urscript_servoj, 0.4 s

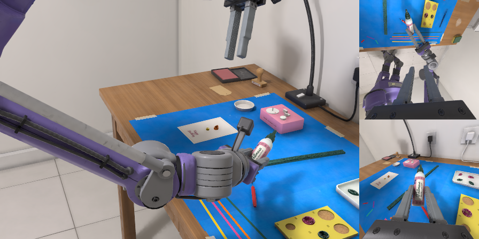R joints -32 59 121 62 50 114, 546 394 853, 14 91 -38, 95 -24 -21, 29. L joints 37 35 81 35 104 -161, 483 406 1076, 4 -59 -80, 81 -45 37, 24. Torso joints 289. Camera 670 -362 1339, -33 82 -47, 93 37 0
servoj([-0.5594, 1.0252, 2.1042, 1.0835, 0.8649, 1.9884]) # right
rq_move(163) # right
servoj([0.6527, 0.6118, 1.4060, 0.6144, 1.8180, -2.8017]) # left
rq_move(179) # left
set_torso([0.289])

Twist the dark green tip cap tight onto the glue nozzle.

servoj([-0.7062, 1.0575, 1.9688, 0.5752, 0.7058, 2.4448]) # right
rq_move(178) # right
servoj([0.6519, 0.6148, 1.4041, 0.6137, 1.8195, -2.8020]) # left
